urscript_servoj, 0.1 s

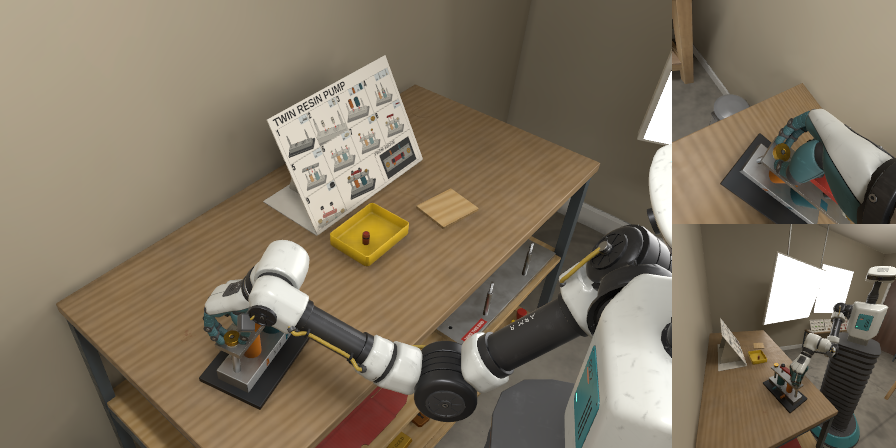R joints 36 -7 85 -11 -84 6, 610 -188 140, 0 1 -100, 100 -10 0, 21, tips 11 29 124, 25 63 125, 6 67 125, -9 40 58, -21 40 53. Torso joints 383. Base. Camera 255 481 1061, 18 -73 -66, -97 -24 0
servoj([0.6329, -0.1307, 1.4854, -0.1865, -1.4588, 0.0993])
rq_move(198)
set_thumb([0.011, 0.029, 0.124])
set_index([0.025, 0.063, 0.125])
set_middle([0.006, 0.067, 0.125])
set_ring([-0.009, 0.040, 0.058])
set_little([-0.021, 0.040, 0.053])
set_torso([0.383])
set_base([0.000, 0.000, 0.0000])

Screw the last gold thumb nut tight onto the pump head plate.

servoj([0.6352, -0.1411, 1.4724, -0.2379, -1.4519, 0.1513])
rq_move(234)
set_thumb([0.020, 0.040, 0.120])
set_index([0.023, 0.060, 0.124])
set_middle([0.006, 0.060, 0.123])
set_ring([-0.010, 0.041, 0.057])
set_little([-0.021, 0.040, 0.051])
set_base([0.000, 0.000, -0.0003])
